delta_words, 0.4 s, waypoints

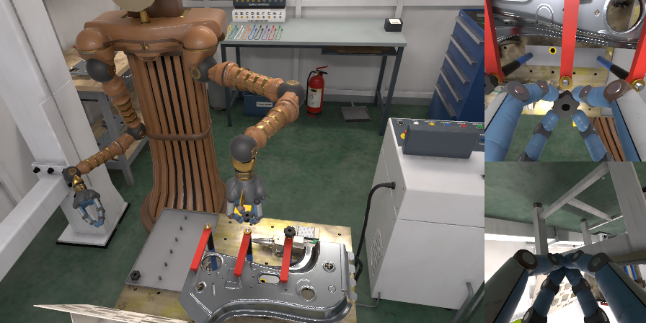R -767 1239 1143, 51 58 -64, 74 -67 -2, 6, tips 0 -14 178, 11 -2 179, 1 11 179, -10 -1 179. L -30 878 821, 0 100 0, -80 0 -60, 35, tips 0 28 178, 27 1 178, 0 -27 178, -28 1 178. Base. Camera 1233, -3 62 79, 100 5 0

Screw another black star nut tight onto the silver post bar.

R left 1 tipaway 0 close 6t500502499i496500498m500497498r504501498 L down 2 near 1 ccw 1 close 15t500491496i489502494m501510495r510501495 B500500500
